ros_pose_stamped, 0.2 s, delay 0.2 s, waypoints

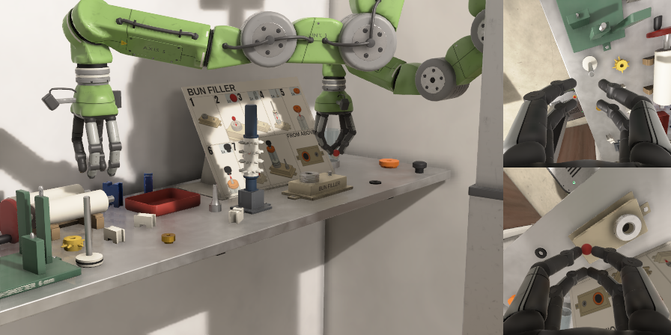R 449 -225 106, 0 -1 -100, 60 80 -1, 12, tips 18 -14 146, 18 14 146, -18 6 146, -18 -6 146. L 467 544 182, 0 0 -100, 93 -38 0, 32, tips 18 24 146, 18 -24 147, -18 -24 147, -18 24 147. Base. Camera -594 1458 466, 60 -77 -20, -79 -61 0
right_pose: {position: {x: 0.4491, y: -0.2254, z: 0.1064}, orientation: {x: -0.318, y: -0.948, z: 0.005, w: 0.001}}
right_gripper: {position: 0.0118}
right_thumb: {thumb_x: 0.0184, thumb_y: -0.0141, thumb_z: 0.1463}
right_index: {index_x: 0.0184, index_y: 0.0137, index_z: 0.1463}
right_middle: {middle_x: -0.0184, middle_y: 0.0057, middle_z: 0.1456}
right_ring: {ring_x: -0.0184, ring_y: -0.0057, ring_z: 0.1456}
left_pose: {position: {x: 0.4669, y: 0.5439, z: 0.1822}, orientation: {x: 0.830, y: 0.558, z: -0.001, w: 0.002}}
left_gripper: {position: 0.0315}
left_thumb: {thumb_x: 0.0184, thumb_y: 0.0238, thumb_z: 0.1464}
left_index: {index_x: 0.0184, index_y: -0.0237, index_z: 0.1467}
left_middle: {middle_x: -0.0184, middle_y: -0.0237, middle_z: 0.1467}
left_ring: {ring_x: -0.0184, ring_y: 0.0237, ring_z: 0.1467}
base: {forward: 0.0000, left: 0.0000, turn_left: 0.000}

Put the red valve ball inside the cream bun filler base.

right_pose: {position: {x: 0.4768, y: -0.1471, z: 0.1039}, orientation: {x: -0.166, y: -0.986, z: 0.002, w: 0.000}}
right_gripper: {position: 0.0000}
right_thumb: {thumb_x: 0.0184, thumb_y: -0.0058, thumb_z: 0.1431}
right_index: {index_x: 0.0184, index_y: 0.0017, index_z: 0.1417}
right_middle: {middle_x: -0.0184, middle_y: -0.0053, middle_z: 0.1406}
right_ring: {ring_x: -0.0184, ring_y: 0.0053, ring_z: 0.1406}
left_pose: {position: {x: 0.4660, y: 0.5438, z: 0.1824}, orientation: {x: 0.827, y: 0.562, z: -0.001, w: 0.000}}
left_gripper: {position: 0.0316}
left_thumb: {thumb_x: 0.0184, thumb_y: 0.0239, thumb_z: 0.1464}
left_index: {index_x: 0.0184, index_y: -0.0236, index_z: 0.1464}
left_middle: {middle_x: -0.0184, middle_y: -0.0236, middle_z: 0.1464}
left_ring: {ring_x: -0.0184, ring_y: 0.0236, ring_z: 0.1464}
base: {forward: -0.0004, left: -0.0004, turn_left: 0.000}
